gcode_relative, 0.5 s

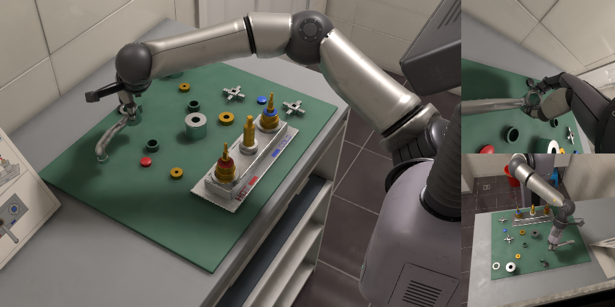R 650 -174 82, 0 0 -100, 65 -76 0, 28, tips 12 18 104, 20 58 105, 5 58 105, -8 36 47. Camera 148 544 815, 26 -66 -71, -93 -37 1

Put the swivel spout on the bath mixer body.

G91 G1 X-77.2 Y-7.2 Z54.0 A2.9 B-2.7 C27.4 S12.8
M100 (thumb) 0.5 -1.1 1.0
M100 (index) -0.2 1.2 1.1
M100 (middle) -0.8 1.4 0.3
